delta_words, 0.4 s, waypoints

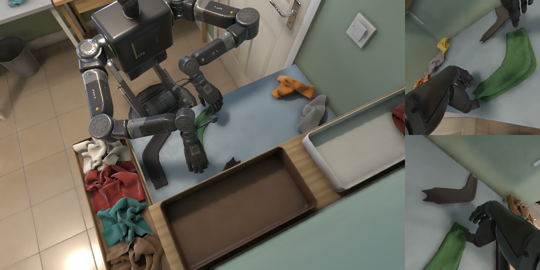R -36 987 308, 0 100 0, 32 0 -95, 30, tips 15 24 124, 21 69 125, 4 70 125, -12 70 121, -28 72 109. L 1 994 563, 3 100 -3, -77 4 63, 38, tips 15 -20 124, 21 -74 125, 4 -73 125, -13 -74 121, -28 -76 109. Base. Camera 1043, -3 92 40, 100 3 0

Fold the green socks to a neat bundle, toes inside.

R left 66 up 29 near 11 ccw 3 close 1t500500500i500500500m500500500r500500500l500500500 L right 5 up 12 away 7 tipnear 1 cw 28 tipright 1 open 1t500501500i499500499m500500500r500500500l500499499 B500500500
